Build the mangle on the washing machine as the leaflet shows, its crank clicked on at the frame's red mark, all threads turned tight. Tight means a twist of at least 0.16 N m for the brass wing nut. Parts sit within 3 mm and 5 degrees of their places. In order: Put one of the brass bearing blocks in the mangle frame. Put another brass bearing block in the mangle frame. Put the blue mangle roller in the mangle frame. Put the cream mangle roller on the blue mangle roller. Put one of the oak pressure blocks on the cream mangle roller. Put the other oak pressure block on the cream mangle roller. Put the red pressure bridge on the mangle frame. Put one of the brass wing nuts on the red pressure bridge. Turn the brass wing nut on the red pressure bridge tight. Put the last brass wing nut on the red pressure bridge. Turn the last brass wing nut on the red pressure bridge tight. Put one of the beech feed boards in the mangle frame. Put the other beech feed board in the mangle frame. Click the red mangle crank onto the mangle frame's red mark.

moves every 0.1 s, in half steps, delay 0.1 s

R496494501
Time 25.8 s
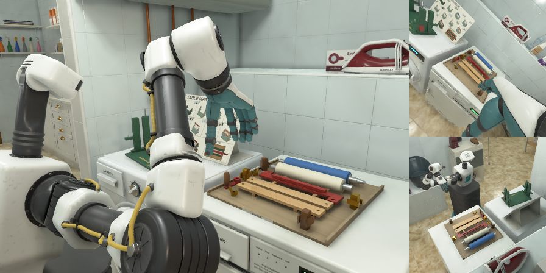C515 R510544402500600500557500582096t515488623i521606624m504606625r487607622l472604602e487557331

R496488501e505500503
R496474498502500499500e503486500
R493456495e496464493
R493442498e473432478
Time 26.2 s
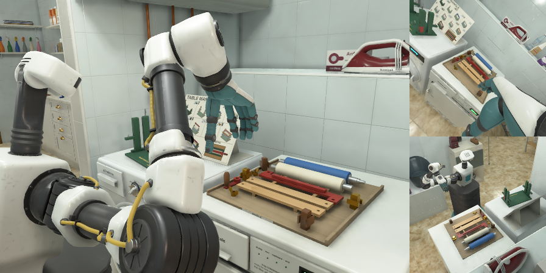C515 R510543402500600500557500582096t515488623i521606624m504606625r487607622l472604602e486556331

R493434501e453404467
R494440502e472422479
R497448503e496448493
R501456504e513466500
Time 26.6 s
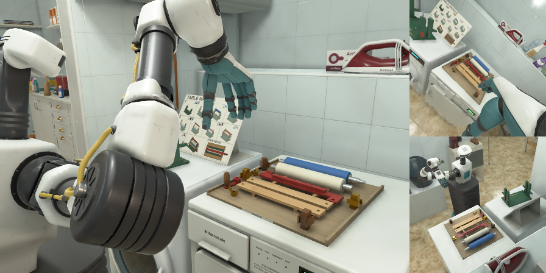C515 R508531401500600500557500582096t515488623i521606624m504606625r487607622l472604602e477537325

R502458506e510466499
R500456506e503456497
R497456505e499454496
R497462505e517472504
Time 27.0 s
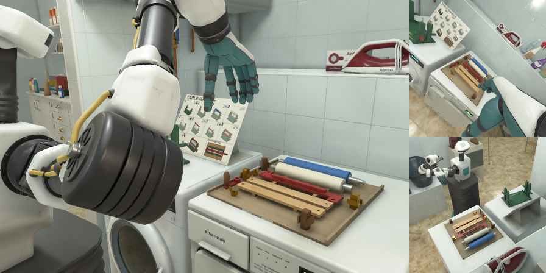C515 R509523401500600501557500582096t515488623i521606624m504606625r487607622l472604602e477527323

R500476506e547512520
R502492506498500501500e541522520
R501498507e516510510
Re501502502
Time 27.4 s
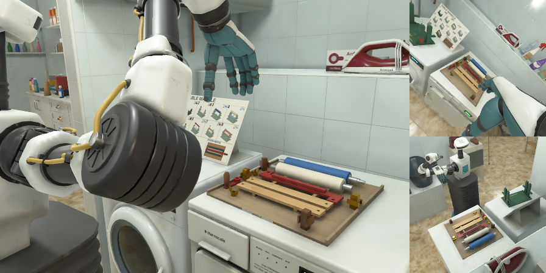C515 R510518402499600500557500582096t515488623i521606624m504606625r487607622l472604602e482525325

hold
hold
R529468506513504494500t500510501i500490501m500489500r500489500l500492504
R563446512528508489500t500512501i500488501m500488500r500488500l500491505
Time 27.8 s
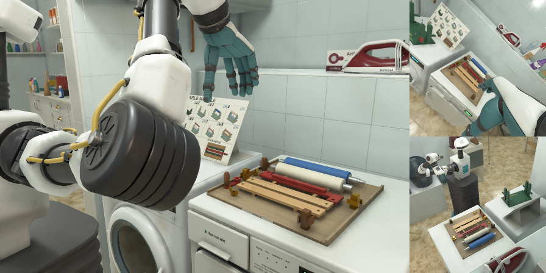C515 R510518402500600501557500582096t515488623i521605624m504606625r487606622l472604602e482525325

R581442512533510490500t500513501i500487500m500488500r500489500
R589450508535512491500t500512500i500489500m500488500r500488500l501493503
R596456504533514493500t500512500i500488500m500488500r500488500l501491503
R598462503530516492500t500512500i500488500m500488500r500488500l500490502
